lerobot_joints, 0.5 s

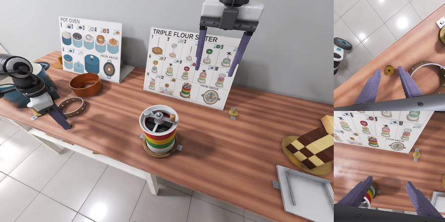R joints 116 20 -101 66 -67 98 -116, 540 -131 1064, 0 0 -100, -32 -95 0, 93. L joints 107 65 -124 85 -81 73 -30, 475 452 835, 0 0 -100, 73 68 0, 48. Torso joints 319. Base. Camera 149 3 1287, 67 3 -74, 4 -100 0
{"right_j1.pos": 116.0, "right_j2.pos": 20.0, "right_j3.pos": -100.9, "right_j4.pos": 66.1, "right_j5.pos": -66.9, "right_j6.pos": 98.4, "right_j7.pos": -116.0, "right_grip.pos": 72, "left_j1.pos": 107.4, "left_j2.pos": 64.6, "left_j3.pos": -123.6, "left_j4.pos": 84.8, "left_j5.pos": -80.8, "left_j6.pos": 73.4, "left_j7.pos": -30.3, "left_grip.pos": 38, "t1.pos": 319.4, "forward.pos": 0.0, "left.pos": 0.0, "turn_left.pos": 0.0}

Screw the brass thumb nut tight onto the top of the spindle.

{"right_j1.pos": 115.9, "right_j2.pos": 20.1, "right_j3.pos": -101.0, "right_j4.pos": 66.3, "right_j5.pos": -66.9, "right_j6.pos": 98.2, "right_j7.pos": -116.0, "right_grip.pos": 72, "left_j1.pos": 102.3, "left_j2.pos": 64.7, "left_j3.pos": -120.2, "left_j4.pos": 84.0, "left_j5.pos": -82.7, "left_j6.pos": 72.0, "left_j7.pos": -30.1, "left_grip.pos": 38, "t1.pos": 320.8, "forward.pos": 0.0, "left.pos": 0.0, "turn_left.pos": 0.0}
